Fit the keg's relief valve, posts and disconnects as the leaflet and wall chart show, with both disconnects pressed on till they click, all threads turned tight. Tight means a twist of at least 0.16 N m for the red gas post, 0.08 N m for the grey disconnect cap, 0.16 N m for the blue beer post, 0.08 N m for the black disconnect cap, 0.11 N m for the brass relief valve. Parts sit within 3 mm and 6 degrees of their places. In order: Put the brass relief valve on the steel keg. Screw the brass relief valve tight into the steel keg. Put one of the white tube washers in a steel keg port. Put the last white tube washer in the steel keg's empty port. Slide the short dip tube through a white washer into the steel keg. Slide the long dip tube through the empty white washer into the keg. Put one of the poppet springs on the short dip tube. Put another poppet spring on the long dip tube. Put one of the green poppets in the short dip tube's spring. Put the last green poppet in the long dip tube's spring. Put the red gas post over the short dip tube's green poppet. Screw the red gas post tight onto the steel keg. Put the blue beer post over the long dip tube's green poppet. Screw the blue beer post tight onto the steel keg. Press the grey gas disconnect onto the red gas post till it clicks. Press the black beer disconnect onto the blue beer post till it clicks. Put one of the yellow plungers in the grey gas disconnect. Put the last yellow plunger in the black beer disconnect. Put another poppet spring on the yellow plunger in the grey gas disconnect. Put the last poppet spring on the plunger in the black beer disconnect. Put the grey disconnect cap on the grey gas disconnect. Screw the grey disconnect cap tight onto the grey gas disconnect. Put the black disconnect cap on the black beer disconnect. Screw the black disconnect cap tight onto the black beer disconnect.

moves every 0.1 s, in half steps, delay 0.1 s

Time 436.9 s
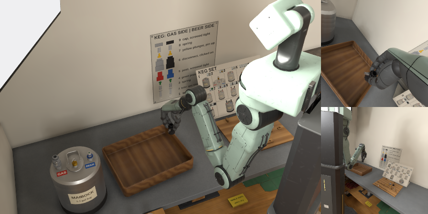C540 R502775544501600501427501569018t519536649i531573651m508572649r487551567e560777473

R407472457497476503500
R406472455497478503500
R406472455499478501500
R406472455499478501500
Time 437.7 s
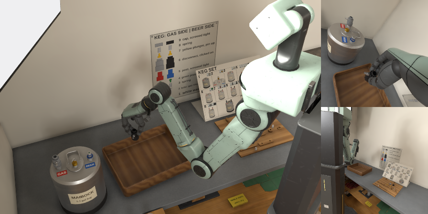C540 R460762524501600500408501540018t519536649i531573651m508572649r487551567e537770481

R407472457499478501500
R407472457499478501500
R407472454500478503500
R405472453500476503500
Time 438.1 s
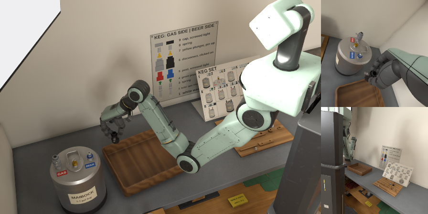C540 R437756512501600500402501522018t519536649i531573651m508572649r487551567e519761483

R407470454500476503500
R413474459499480501500
R424478464499482501500
R449494476500488503500
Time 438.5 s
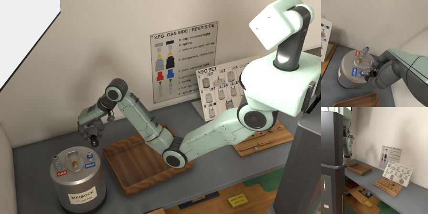C540 R420751504502600500400502507018t519536649i531573651m508572649r487551567e508754483

R480514490
R496518499t503521494m500492497
Rt503515496i498488496m500494498
hold
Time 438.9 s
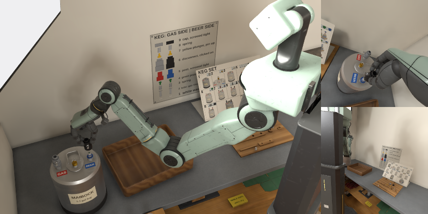C540 R416753502501600500400501504018t519535649i531573651m508573650r487551567e506752481

hold
hold
hold
hold
R500514500500494500500
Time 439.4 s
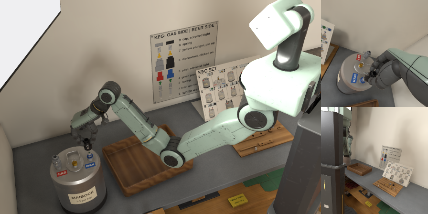C540 R416753502500600500400500504018t519535649i531573651m508573650r487551567e506752481

R499528499500488500500
R500530497500490500500
R499524499499494501500
R500516500
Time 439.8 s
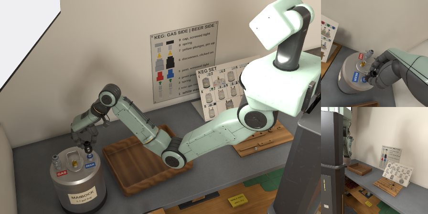C540 R415757501500600500400500498018t519535649i531573651m508573650r487551567e507753481

R501510499
R500510500
R500508500
R500504500
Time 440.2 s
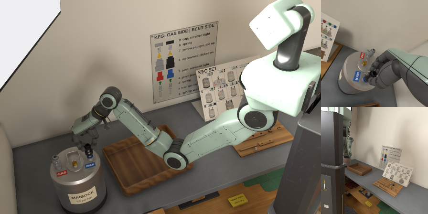C540 R415760501500600500400500496018t519535649i531573651m508573650r487551567e509755481

hold
hold
R500512500
R500524500
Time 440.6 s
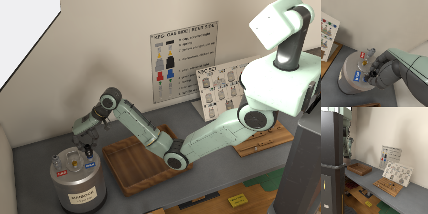C540 R415761501500600500400500497018t519535649i531573651m508573650r487551567e509755481

R501524499
R500518500
R501520499t503517496
R501524499t504519495i497487496
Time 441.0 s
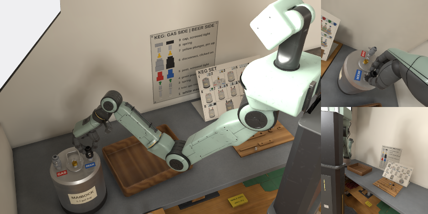C540 R415765501499600500400499497018t519535649i531572650m508572649r487551567e511756480

R500524500500500497500t504521494i497486495m500493497
Rt503523493i498488496m499491496
hold
R500520500
R500512500
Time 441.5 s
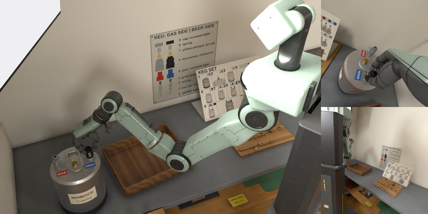C540 R415765501499600500400499497017t519535649i532572650m507572649r487551567e511757480

R500504500
R499498499
R500492500
R500490500
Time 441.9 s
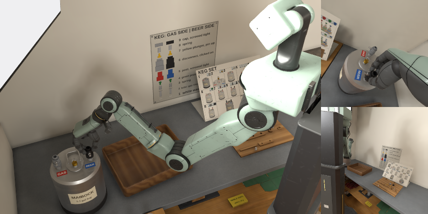C540 R415765501500600500400500497017t519535649i532572650m507572649r487551567e511756480

Rt503520494i497489496m500492497
Rt503522493i497488496
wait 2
R500494500t501511497i499494498m500496498
R500496500t499500500i500499500m500499500
Rt500499500i500501500m500501500
hold
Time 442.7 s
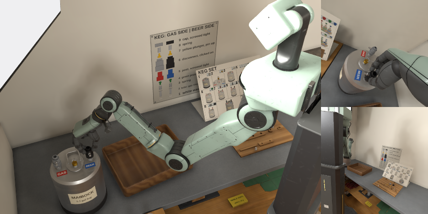C540 R415764501500600500400500497020t518534649i531573651m507572650r487551567e511756480

Rt500500499i500501500m500501500
Ri500501500m500501500
Rt500496500i499505500m500506500r500500501
Rt501493500i499511499m500511499r500498506
Rt501494500i500509499m501509500r500497508
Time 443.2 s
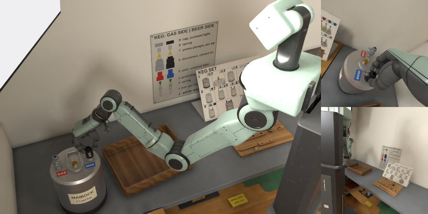C540 R415764501500600500400500497025t518532648i531576651m507575650r487551567e510756480

Rt501498500i500505499r500497508
Rt500501500i500501500r500500505
Rt500497501i499506502m500495497
Rt500485502i497519503m498480484
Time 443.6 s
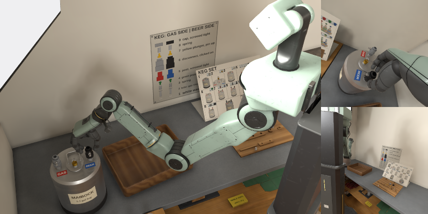C540 R415764501500600500400500497038t519527649i531585650m508584650r487549577e510756480

Rt500473502i493529501m499469461r500500502
Rt501470499i494531497m500478456
Rt501476497i493521496m501489460r500499502
Rt500486497i495510497m501498482
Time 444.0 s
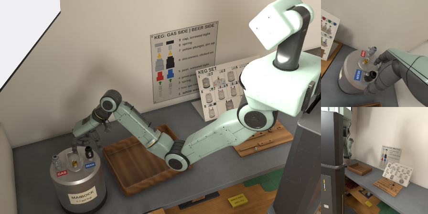C540 R415764502500600500400500497065t519501651i525615652m507554612r487549579e510756481

Rm501498492
Rm500500496
R500496500t500505501i500498500
R504474501t500509501i500495501m500501498
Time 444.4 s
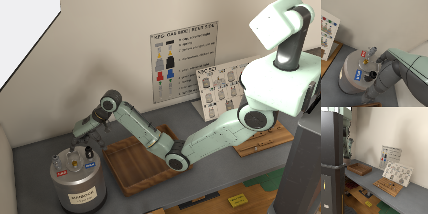C540 R415764501500600500400500497082t519487647i520625648m508552592r487548580e510756480

R513454506500502500500t500511501i500493501
R544472520500516500500t500511500i500491501
R573502533500530500500t500510500i500490501
R590520541500536500500t500510500i500490500
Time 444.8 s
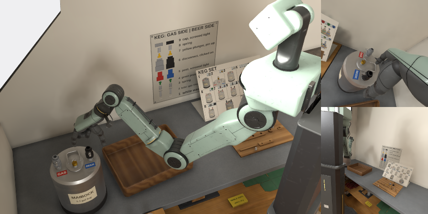C540 R422758504499600500400499505063t520502649i520615650m508553590r487548580e514758481

R596526543500536497500t500509498i499490500
R593530543500536497500t500510491i499490496
R593532543500536497500t501511483i500490490
R596532543500536497500t502509483i502490486
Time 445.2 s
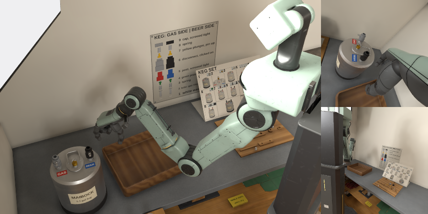C540 R440763513499600500404499529045t520513646i519602649m508553590r487548580e525765480

R596530543501536499500t502506489i503491485
R596528543501538499500t501506496i502491491
R596530543500538497500t500508499i501491496
R594530545500536497500t500510499i501490499
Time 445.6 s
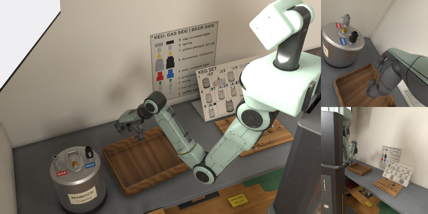C540 R464770523499600500418499558026t522525629i522587631m508553590r487548580e544774474

R594530545500536497500i501490499
R594530545500536497500i501495500
R594530545501536499500t500504500i500495500
R596530543501538499500t500506500i500495500
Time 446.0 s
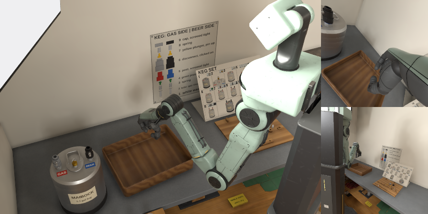C540 R484776533499600499437500578012t522534628i523577631m508553590r487548580e556777469

R596530543503538497500t500497500i500497499
R594530545503536497500t501501498i501494497m500500497r500501497
R594530545500536497500t500499500i500499500m500499500r500501500
R596530543500538497500t500503501m500500501r500500501
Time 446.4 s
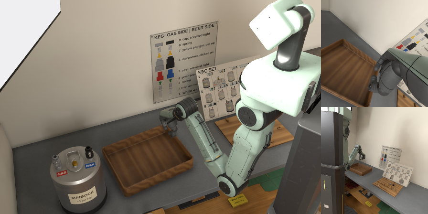C540 R503782541499600500458500591009t522535628i524573630m508553589r487548579e563778464

R596530543501538499500t500504501
R596530543501538499500t500503499i500497499m500501500r500499500
R596530543501536499500t500506497i501493497m500500496r500500497
R594528545503536497500t500501500i500501500m499500500r499500500
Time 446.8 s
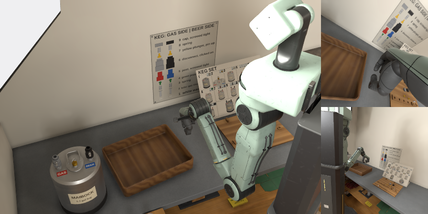C540 R524788551499600499485501599004t522539628i524572630m508553589r487548580e568779460

R596530543501538496500m500500501r500500501
R596530543500538497500
R594530545501536499500
R594528545503536497500
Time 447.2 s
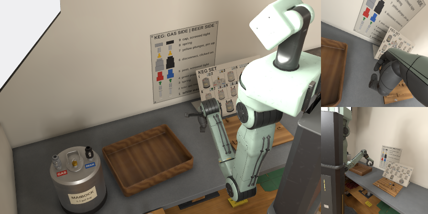C540 R545794561499600499513501599003t522540628i524572630m508553589r487548580e569779459

R596528543503538497500
R596528543501538499500
R596530543500538497500
R596530546501536496500
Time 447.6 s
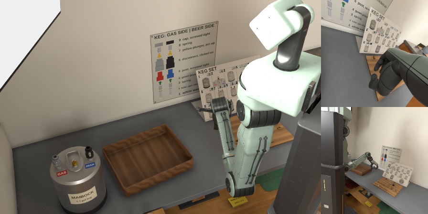C540 R566801570499600500540501592003t522540628i524573630m508553589r487548580e569779463

R594528545503536497500
R596528543501538499500
R596528543501538499500
R596528543500536497500
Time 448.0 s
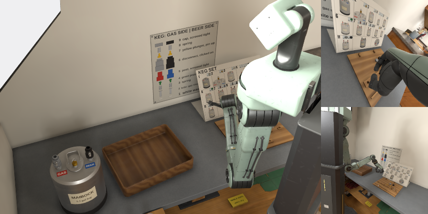C540 R590808581499600500566501575003t522540628i524573630m508553589r487548580e571777476

R596528543500536497500
R596528543503538497500
R591530542503536497500
R573538533500528497500
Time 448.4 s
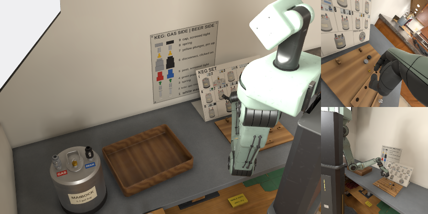C540 R611814591499600500585501553003t522540628i524573630m508553589r487548580e576773489

R552546523500520497500
R526542513
R506532503501504499500
R501516499
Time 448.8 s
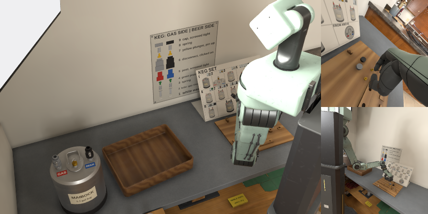C540 R620823595500600499590500543003t522540628i524573630m508553589r487548580e578771494

hold
hold
hold
hold
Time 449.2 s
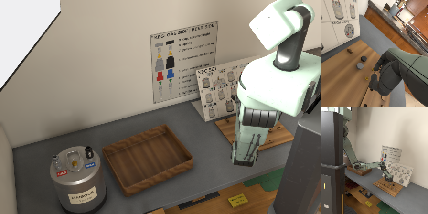C540 R620824595500600500591500542003t522540628i524573630m508553589r487548580e578771494

R499520499
R497540497
R497544497
R499540499
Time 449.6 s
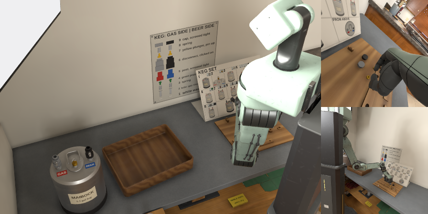C540 R620829595500600500591500542003t522540628i524573630m508553589r487548580e577771494

R500530500
R500518500
R500508500
hold
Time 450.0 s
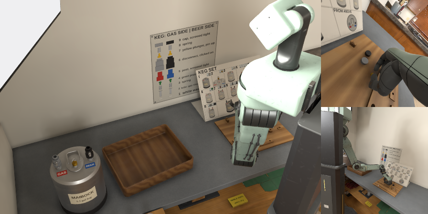C540 R620836595500600500591500542003t522540628i524573630m508553589r487548580e577771494

hold
Rt500502500i500499500
Rt500505500i500496500
Rt500505500
Rt500504500i501496500
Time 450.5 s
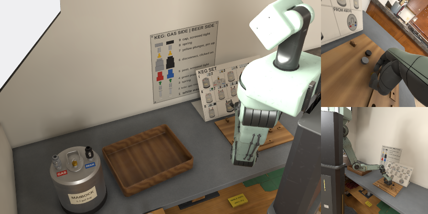C540 R620836595500600500591500542000t522543628i524570630m508553589r487548580e577771494

Rt500503500i501496500
Rt500503500i501496500
Rt500499500i500498500
Rt500500499i500499499m500500499r500500499
Rt500501498m500500496r500500497
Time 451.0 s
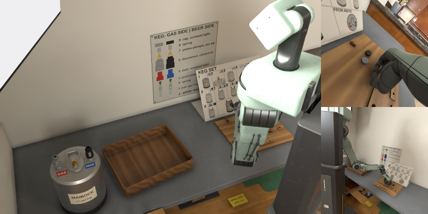C540 R620836595500600500591500542000t522546629i525567631m508553589r487548580e577771494

Rt500503499i500498499r500500496
Rm500500496r500500496
Rm500500496r500500497
Rr500501497
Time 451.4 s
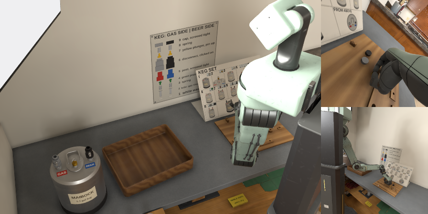C540 R620836595500600500591500542000t522546628i525566630m508553585r487548576e577771494

Rm500500498
R500496500m500500499r500501498
R499490499m500500499
R494474497500498500500
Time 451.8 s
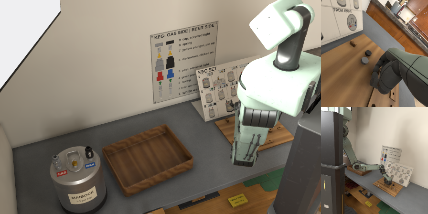C540 R620836595500600500591500542000t522547628i525566630m508553582r487549572e577771494

R481460494i500498499
R448458486500492500500
R418464477500488500500r500500501
R405468474500486500500m500500501
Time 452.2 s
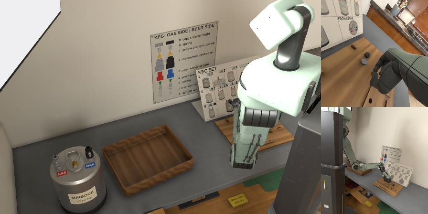C540 R612827593501600500589499546000t522547628i525566630m508553581r487549572e574774488

R402470471499486501500
R402472471499486501500m499500500
R404472473499486501500m500500499r500500499
R402470474499486501500
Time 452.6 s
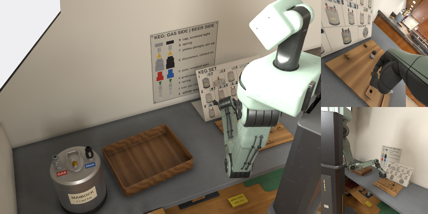C540 R593821587501600501584499554000t522547628i525566630m508553582r487550573e570776481

R401470473499486501500
R401470473499486501500
R402470471497484500500
R404468473497484500500
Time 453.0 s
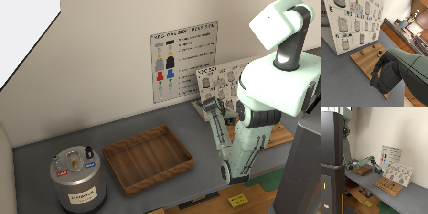C540 R571814581501600501578499563000t522547628i525566630m508553581r487549572e566777476

R402470474497486503500
R402470474497486503500
R401470473499486501500
R401470473499486501500
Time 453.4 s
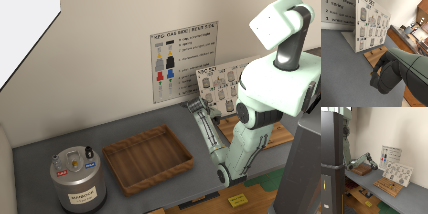C540 R550807575501600501570499571000t522547628i525566630m508553581r487549572e562777474

R402470474499486501500
R402468474499486501500
R401468473499486501500
R401468473499486501500
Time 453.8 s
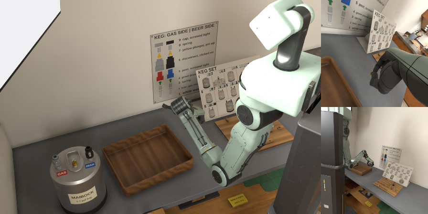C540 R525799568501600501561499579000t522547628i525566630m508553581r487549572e554775477

R401470473499486501500
R402470474499486501500
R402468474499484501500
R402468474499484501500
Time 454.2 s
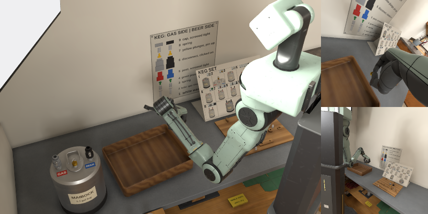C540 R506793563501600501554499584000t522547628i525566630m508553581r487549572e547774479

R404468473499486501500
R404470473499486501500
R402470474499486501500
R402468474499486501500
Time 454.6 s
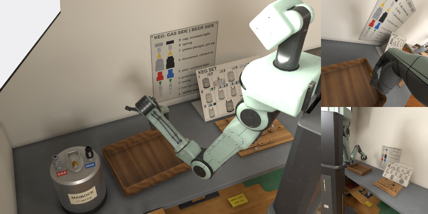C540 R484786557501600501544499590000t522547628i525566630m508553581r487549572e535769481

R404468473499486501500
R404468473499486501500
R404468473499486501500
R405468474499486501500
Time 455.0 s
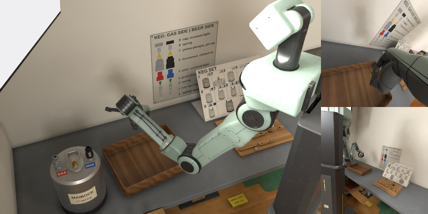C540 R460778550501600500533499594000t522547628i525566630m508553581r487549572e518760483

R404468473499486501500
R404468473501486501500
R405468474501486501500
R406470472499486501500
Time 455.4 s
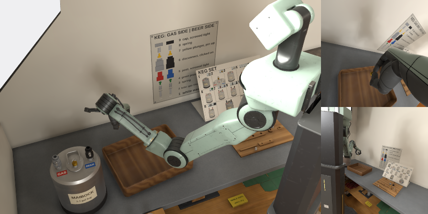C540 R438771544501600501523499597000t522547628i525566630m508553581r487549572e504750482

R405470471500484503500
R405468468500484503500
R408468465500486503500
R411468455500484503500
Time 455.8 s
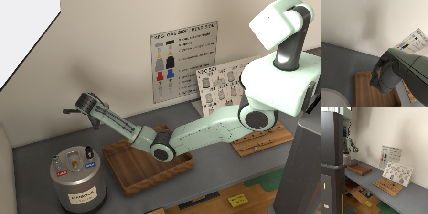C540 R417764537501600500512500599000t522547628i525566630m508553581r487549572e491737480

R418470445499484501500
R424472435499484501500
R432474426500484503500
R444478415500486503500
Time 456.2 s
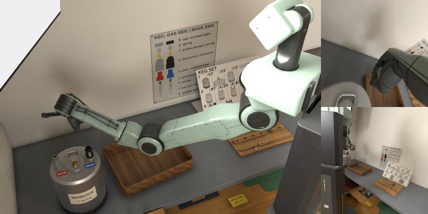C540 R401759526501600500501500600000t522547628i525566630m508553581r487549572e484727476

R455480409501486501500
R461482406501486501500t501502499
R467484405499486501500i500499500m500500501r500500501
R470484414499488501500
